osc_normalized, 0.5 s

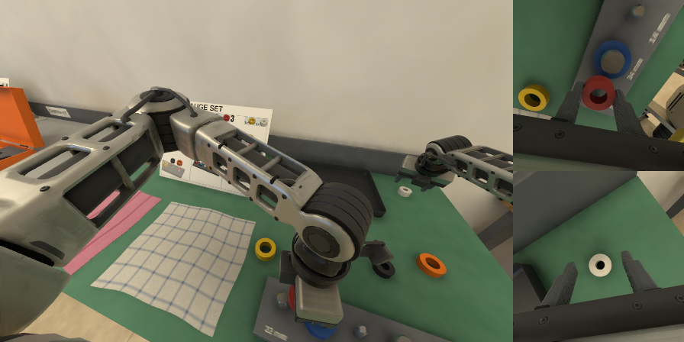R 707 -341 51, 50 -19 -85, -36 -93 0, 63. L 253 -15 77, 0 0 -100, -99 -16 0, 42. Base. Camera 123 26 430, 77 24 -59, 30 -95 0

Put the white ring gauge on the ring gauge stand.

[-0.001, 0.006, -0.167, 0.000, 0.000, 0.000, 0.51, -0.021, 0.164, -0.073, 0.000, 0.000, 0.000, 0.42, 0.000, 0.000, 0.000]
